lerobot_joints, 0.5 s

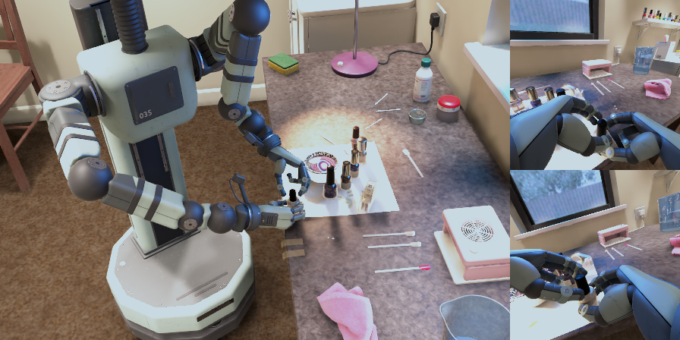R joints 89 12 57 80 -14 -11 -14, 503 159 28, -43 79 -43, 88 48 -1, 24, tips 13 21 104, 20 57 105, 5 56 105, -8 34 52. L joints 134 0 26 136 56 47 107, 494 165 62, 60 -42 -68, -57 -82 0, 28, tips 13 -19 104, 20 -60 105, 6 -59 105, -9 -34 56. Torso joints 573. Camera 1313 -381 955, -67 37 -64, 53 84 -8
{"right_j1.pos": 89.5, "right_j2.pos": 12.5, "right_j3.pos": 56.7, "right_j4.pos": 79.8, "right_j5.pos": -13.6, "right_j6.pos": -10.9, "right_j7.pos": -14.3, "right_grip.pos": 29, "right_thumb_x.pos": 12.7, "right_thumb_y.pos": 20.6, "right_thumb_z.pos": 104.2, "right_index_x.pos": 19.8, "right_index_y.pos": 57.1, "right_index_z.pos": 105.1, "right_middle_x.pos": 5.2, "right_middle_y.pos": 56.3, "right_middle_z.pos": 104.7, "right_ring_x.pos": -8.4, "right_ring_y.pos": 33.6, "right_ring_z.pos": 51.7, "left_j1.pos": 133.9, "left_j2.pos": -0.3, "left_j3.pos": 26.1, "left_j4.pos": 136.3, "left_j5.pos": 55.6, "left_j6.pos": 46.7, "left_j7.pos": 107.2, "left_grip.pos": 34, "left_thumb_x.pos": 12.7, "left_thumb_y.pos": -19.4, "left_thumb_z.pos": 104.4, "left_index_x.pos": 19.9, "left_index_y.pos": -59.5, "left_index_z.pos": 105.1, "left_middle_x.pos": 5.6, "left_middle_y.pos": -59.5, "left_middle_z.pos": 104.9, "left_ring_x.pos": -8.5, "left_ring_y.pos": -33.9, "left_ring_z.pos": 55.9, "t1.pos": 572.5}

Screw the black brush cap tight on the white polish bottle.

{"right_j1.pos": 89.3, "right_j2.pos": 12.5, "right_j3.pos": 56.6, "right_j4.pos": 79.6, "right_j5.pos": -13.7, "right_j6.pos": -11.0, "right_j7.pos": -14.4, "right_grip.pos": 11, "right_thumb_x.pos": 14.6, "right_thumb_y.pos": 43.9, "right_thumb_z.pos": 96.3, "right_index_x.pos": 18.3, "right_index_y.pos": 43.9, "right_index_z.pos": 101.2, "right_middle_x.pos": 4.8, "right_middle_y.pos": 45.4, "right_middle_z.pos": 100.8, "right_ring_x.pos": -8.4, "right_ring_y.pos": 33.6, "right_ring_z.pos": 48.7, "left_j1.pos": 132.2, "left_j2.pos": -9.7, "left_j3.pos": 31.0, "left_j4.pos": 132.7, "left_j5.pos": 67.4, "left_j6.pos": 31.4, "left_j7.pos": 128.0, "left_grip.pos": 34, "left_thumb_x.pos": 12.8, "left_thumb_y.pos": -19.1, "left_thumb_z.pos": 104.4, "left_index_x.pos": 20.0, "left_index_y.pos": -59.5, "left_index_z.pos": 105.1, "left_middle_x.pos": 5.5, "left_middle_y.pos": -59.1, "left_middle_z.pos": 105.1, "left_ring_x.pos": -8.6, "left_ring_y.pos": -33.2, "left_ring_z.pos": 55.3, "t1.pos": 573.4}
